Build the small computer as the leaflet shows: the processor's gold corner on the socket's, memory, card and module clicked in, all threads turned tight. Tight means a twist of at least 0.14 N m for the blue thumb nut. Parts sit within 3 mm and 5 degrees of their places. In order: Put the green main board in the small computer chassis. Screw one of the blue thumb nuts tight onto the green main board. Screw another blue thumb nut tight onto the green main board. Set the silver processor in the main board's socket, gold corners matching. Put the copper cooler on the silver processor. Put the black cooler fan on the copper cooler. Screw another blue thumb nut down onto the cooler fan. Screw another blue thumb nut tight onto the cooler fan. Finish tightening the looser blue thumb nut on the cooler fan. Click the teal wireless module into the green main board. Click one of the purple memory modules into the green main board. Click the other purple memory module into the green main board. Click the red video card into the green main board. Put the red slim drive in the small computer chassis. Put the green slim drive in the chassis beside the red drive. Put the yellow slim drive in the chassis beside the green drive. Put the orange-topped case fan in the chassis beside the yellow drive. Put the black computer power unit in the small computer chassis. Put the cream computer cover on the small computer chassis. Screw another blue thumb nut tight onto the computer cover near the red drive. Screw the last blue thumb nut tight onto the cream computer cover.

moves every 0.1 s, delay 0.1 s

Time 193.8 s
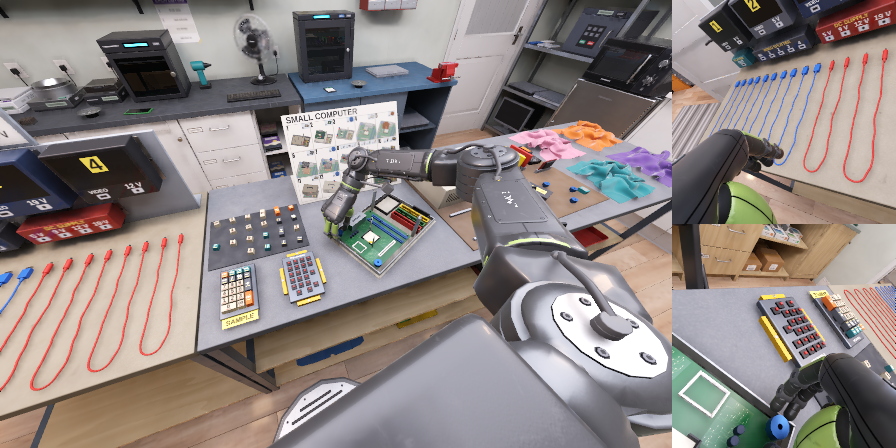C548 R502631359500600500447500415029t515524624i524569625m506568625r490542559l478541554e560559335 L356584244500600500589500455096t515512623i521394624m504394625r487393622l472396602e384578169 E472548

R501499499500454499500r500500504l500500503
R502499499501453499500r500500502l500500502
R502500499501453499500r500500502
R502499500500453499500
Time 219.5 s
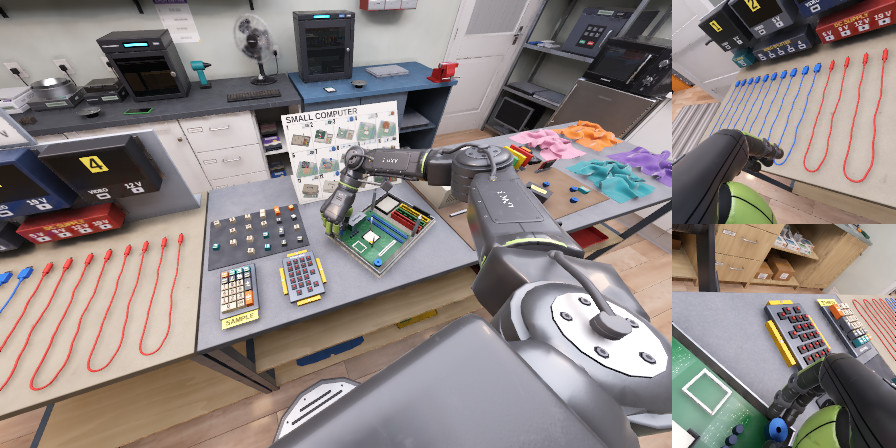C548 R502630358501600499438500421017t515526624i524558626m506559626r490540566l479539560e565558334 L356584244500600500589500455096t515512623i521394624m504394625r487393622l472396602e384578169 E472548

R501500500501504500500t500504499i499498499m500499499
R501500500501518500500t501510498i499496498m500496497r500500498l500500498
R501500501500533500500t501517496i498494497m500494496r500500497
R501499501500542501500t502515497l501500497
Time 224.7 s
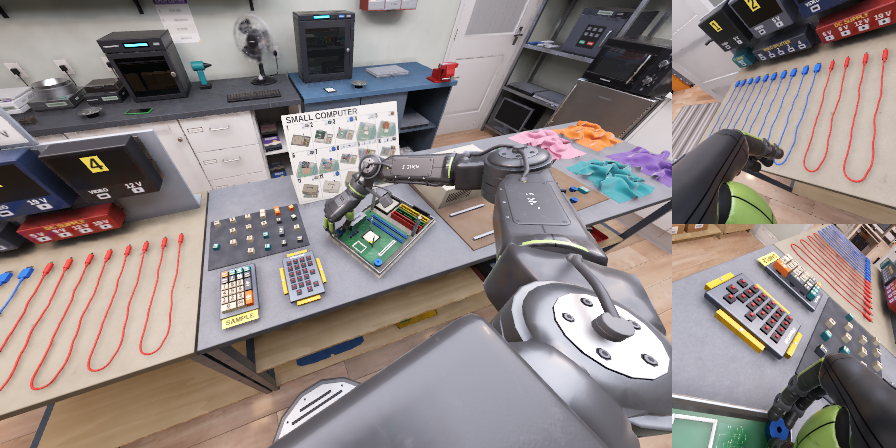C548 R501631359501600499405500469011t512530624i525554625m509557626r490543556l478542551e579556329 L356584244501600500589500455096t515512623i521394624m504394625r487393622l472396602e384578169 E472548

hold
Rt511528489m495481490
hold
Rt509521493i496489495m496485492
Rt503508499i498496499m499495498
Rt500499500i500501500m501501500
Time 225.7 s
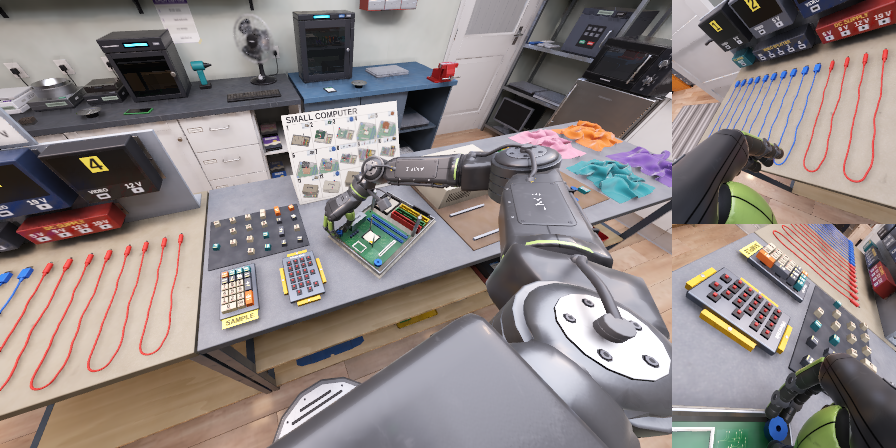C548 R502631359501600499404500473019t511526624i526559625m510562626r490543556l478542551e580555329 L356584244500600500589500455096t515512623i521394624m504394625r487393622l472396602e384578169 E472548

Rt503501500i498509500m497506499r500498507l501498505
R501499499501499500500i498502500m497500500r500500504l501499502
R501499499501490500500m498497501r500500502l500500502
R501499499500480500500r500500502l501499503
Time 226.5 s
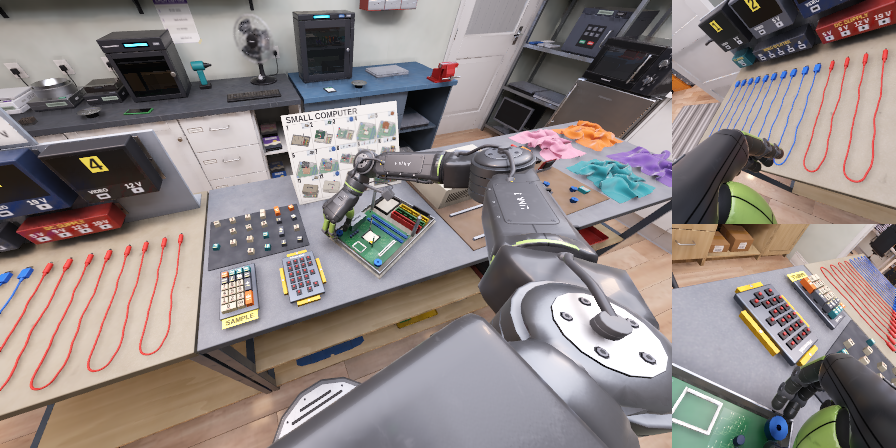C548 R502631359500600500428500431028t515525624i524568625m506568626r490541565l479539559e567558333 L356584244500600500589500455096t515512623i521394624m504394625r487393622l472396602e384578169 E472548

R502499498500466499500r500499501
R502499498500473499500
R501499499500485500500
R501499500500495500500
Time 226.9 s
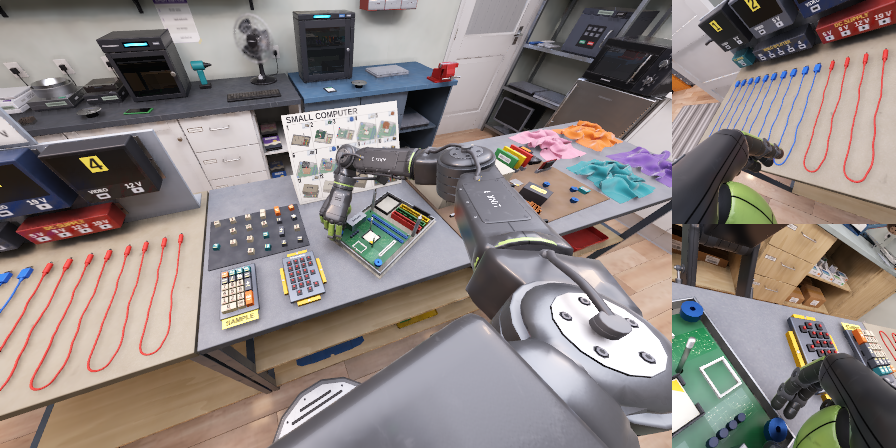C548 R502630359500600500467500406028t515525624i524568626m506568626r490540566l479539559e557559335 L356584244500600500589500455096t515512623i521394624m504394625r487393622l472396602e384578169 E472548

hold
hold
Rt500503501i500493500m500494500
hold
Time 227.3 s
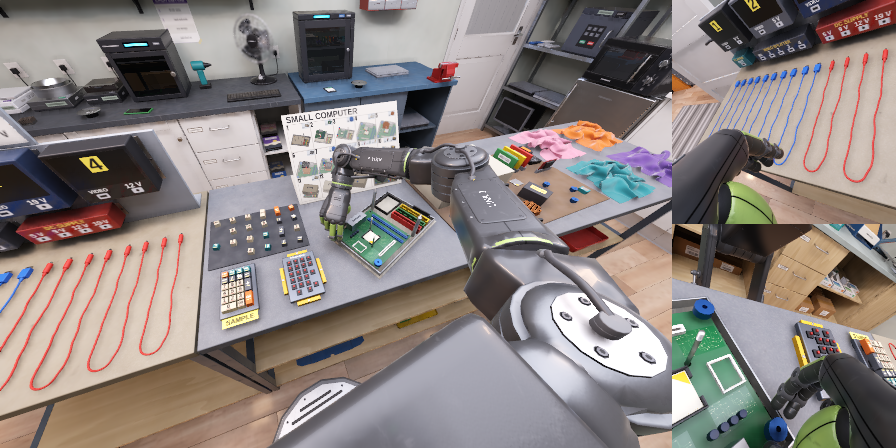C548 R502630359501600500469500405027t515525624i524568626m506568626r490540566l479539559e556559335 L356584243500600500589500455096t515512623i521394624m504394625r487393622l472396602e384578169 E472548

Rt500504500i500493499m500494499
Rt500505500i500493500m500494500
Rt500501500i500494500m500495500
Ri500497500m500495500
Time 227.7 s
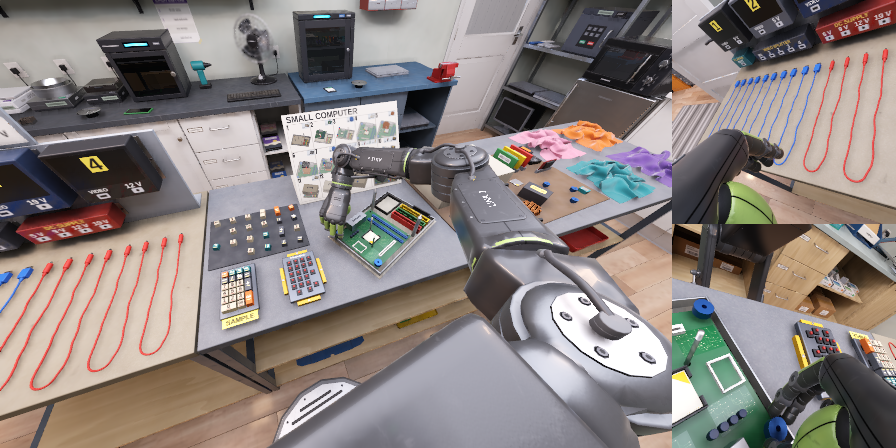C548 R502630359501600500468500405016t515528625i524559626m506560626r490540566l479539559e556559335 L356584244500600500589500455096t515512623i521394624m504394625r487393622l472396602e384578169 E472548

Rt501508498i499496498m500497498
R501500500t502521493i498492496m500493495r500501498l500501498
Rt503532488i497487494m499488493r500500497l501500497
Rt504532487i497485494m499487493r500500497l501500497
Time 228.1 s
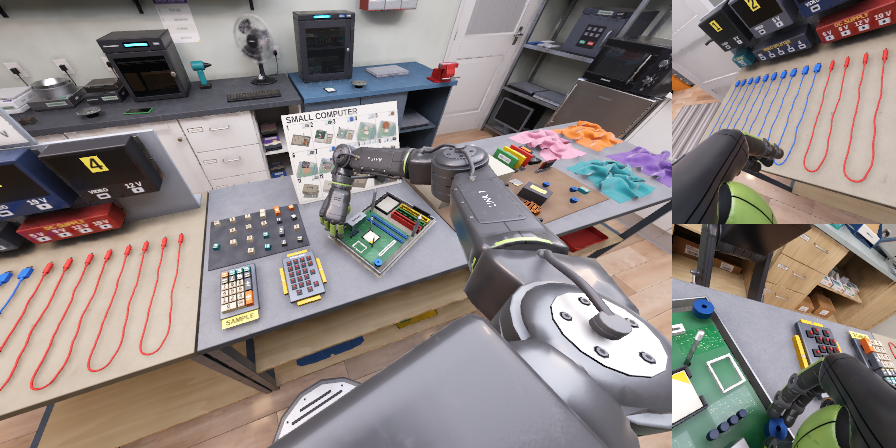C548 R502631359501600500468500405012t515530624i524558625m506558625r490540564l479539558e556559335 L356584244500600500589500455096t515512623i521394624m504394625r487393622l472396602e384578169 E472548

R501499499500503500500m499486493r500500497l501500497
R500499499500516500500r500500497
R501499499500531500500r500500497l500500498e529496494
R501499499500541500500r500501497l500500498
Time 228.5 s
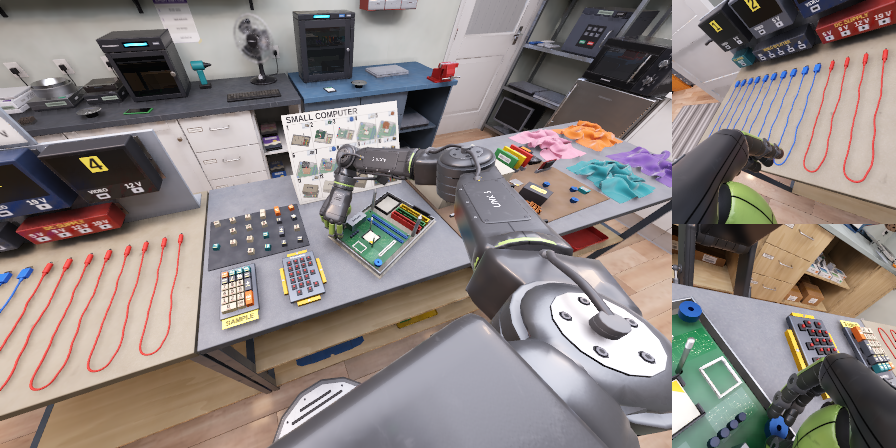C548 R502631359501600500446500416011t511531624i524556625m507559625r490540561l479539555e562559334 L356584243501600500589500455096t515512623i521394624m504394625r487393622l472396602e384578169 E472548

R500499500500542500500
R500499500500526501500t512530487m498484492r500501497l500501498
R500499501501509501500t515530488i497488495
Rt518530488m498483491r500501498
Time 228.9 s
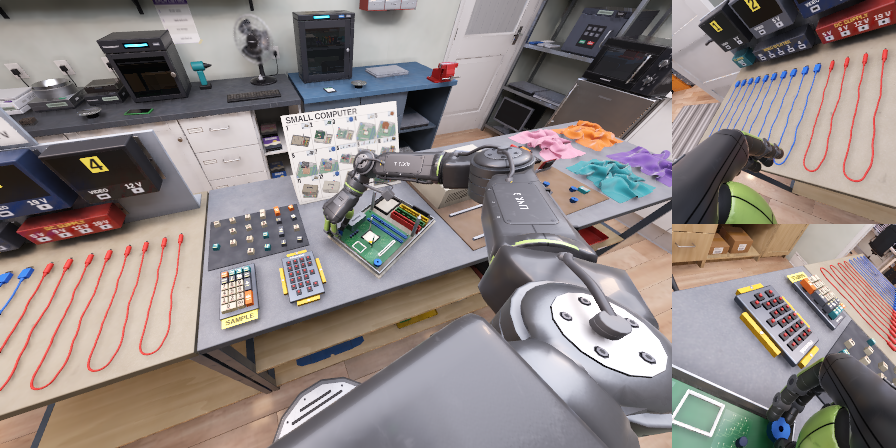C548 R502631359501600499418500443010t506533623i524555625m506560625r490541557l479540552e572558331 L356584244500600500589500455096t515512623i521394624m504394625r487393622l472396602e384578169 E472548

hold
R500498499500501500500t516529488i496486494m501486493r500501499l500501499
R500498499500508500500i495484493m501488494r500501499
R501499499500516500500
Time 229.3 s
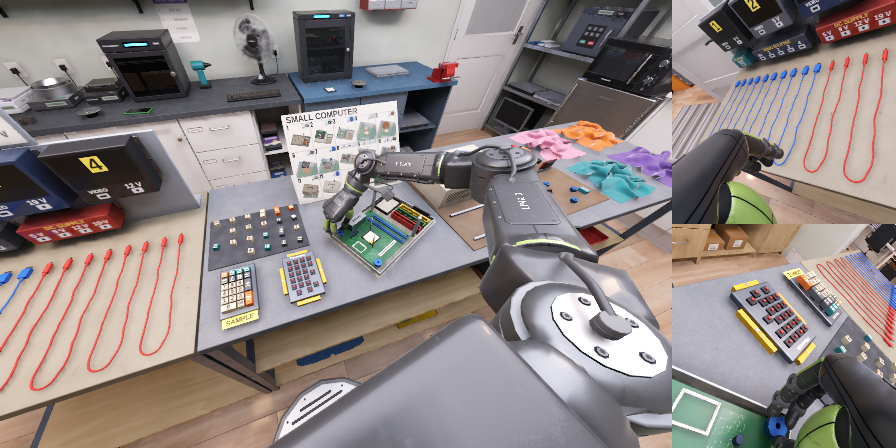C548 R502631359501600499415500448009t510533623i525558626m506556624r490542556l478541551e574557330 L356584243500600500589500455096t515512623i521394624m504394625r487393622l472396602e384578168 E472548

R502499499500521500500t515529487i495482492l500501500
R501499499500522500500
R501499499500514500500t517529487
hold
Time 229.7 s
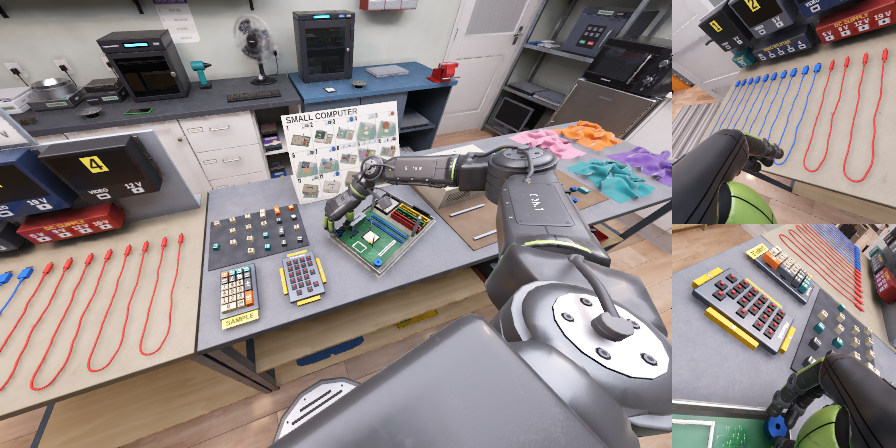C548 R502631359501600499404500472010t510532623i525557625m505557624r490543556l478542551e579556329 L356584244500600500589500455096t515512623i521394624m504394625r487393622l472396602e384578169 E472548

R500499499
R500499499500501500500
hold
Rt508522492i496487494m500490495
R500499499500500500500t503508498i498495499m500496499
R500499498t500499500i500501500m500501500
R500499499500499500500t500497500i500503500m500503500
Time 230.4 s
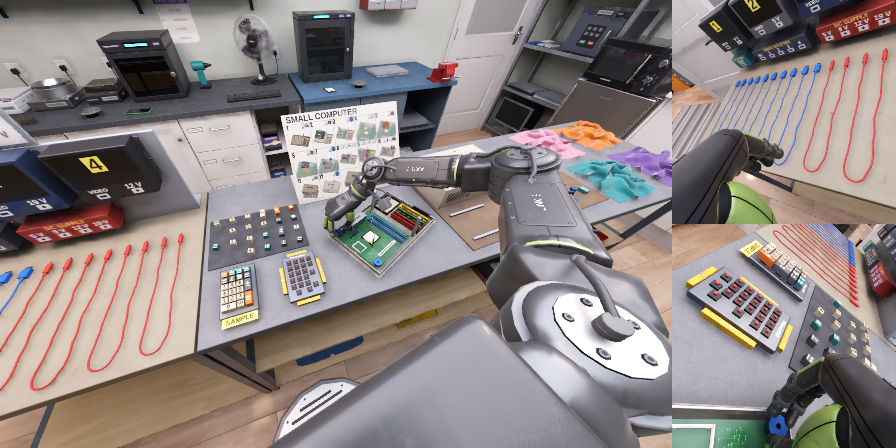C548 R502631359500600499404500472012t514531624i525558626m505558625r490543556l478542551e580556328 L356584244500600500589500455096t515512623i521394624m504394625r487393622l472396602e384578169 E472548

R500499499500497500500t501496500i500506500m500505500
R501499499500490500500t502494500i500511500m500509500r500500503l501498502
R501499499501481500500t501494500i499509500m501507500r500499504l500499503
R501500499501472500500t500499500i499504500r500498507l501498505
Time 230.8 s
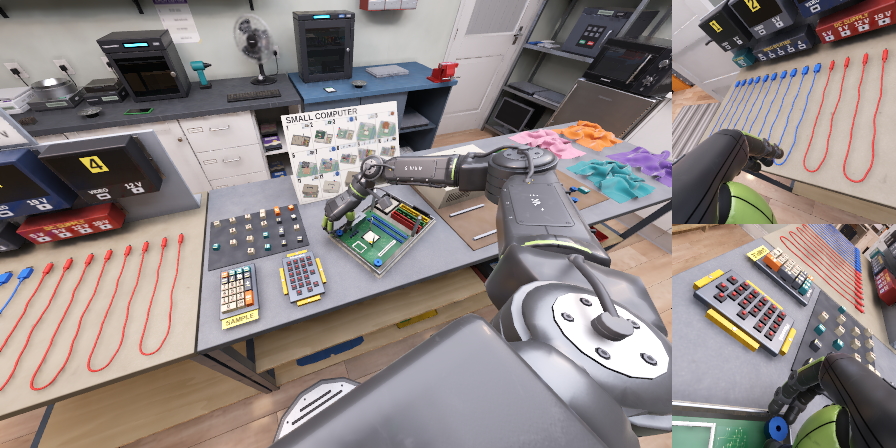C548 R502631359501600499408500461025t515525624i525566626m505565625r490542558l478541552e576557330 L356584244500600500589500455096t515512623i521394624m504394625r487393622l472396602e384578169 E472548

R501499499500465500500r500499504l500499503
R501499499500462499500r499500503l501498503e464502512
R501499499500464499500r500500502l501499503
R501499499500467500500t500501500r500500502
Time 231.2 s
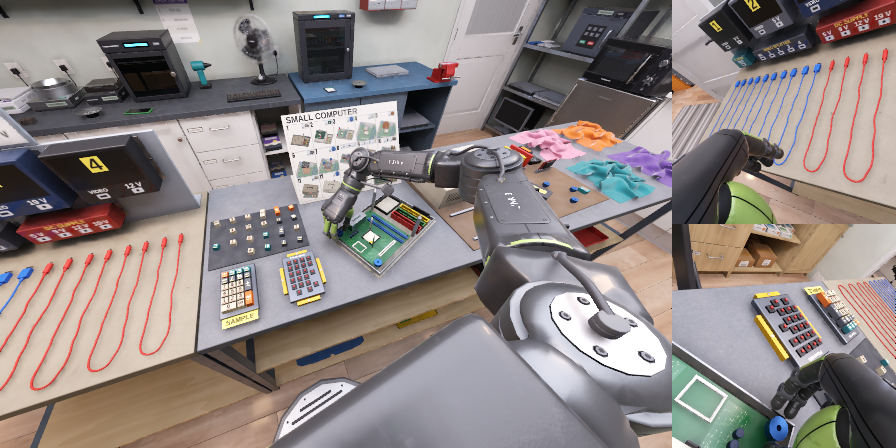C548 R502631359501600500440500420028t515525624i524568626m506568625r490541563l479539557e563558334 L356584244500600500589500455096t515512623i521394624m504394625r487393622l472396602e384578169 E472548

R501499499500473500500r500500502
R502499499500485499500l500500501
Rr500499501
R502499500500499500500
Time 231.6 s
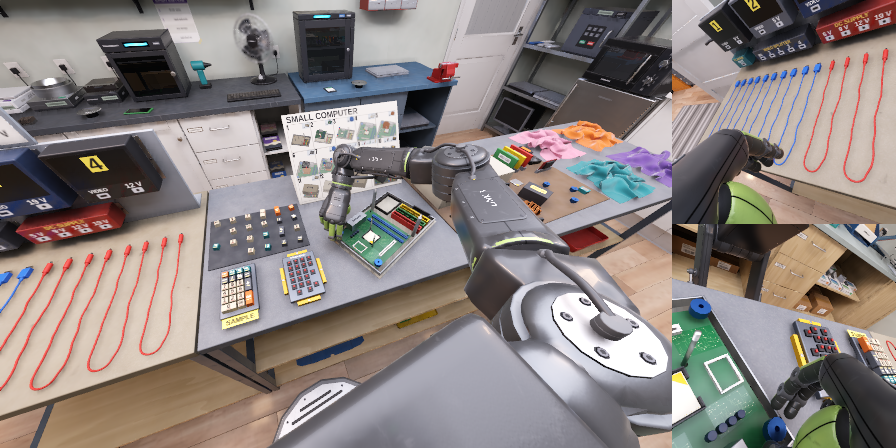C548 R502630359501600500468500405027t515526624i524568626m506568625r490541565l479538559e556559335 L356584243500600500589500455096t515512623i521394624m504394625r487393622l472396602e384578169 E472548

hold
hold
Rt500504500i500494499m500496500
Ri500494499
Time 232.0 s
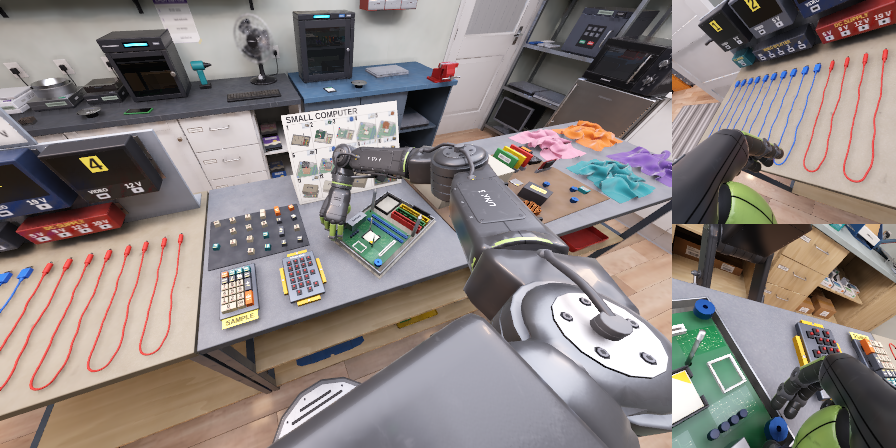C548 R502630359501600499469500405025t515527624i524567625m506567625r490540566l479538559e556559335 L356584244500600500589500455096t515512623i521394624m504394625r487393622l472396602e384578169 E472548

Rt500504500i500495500m500496500
Rt500499500i500496500m500496500
Ri500496500m500496500
Ri499495500m500496500
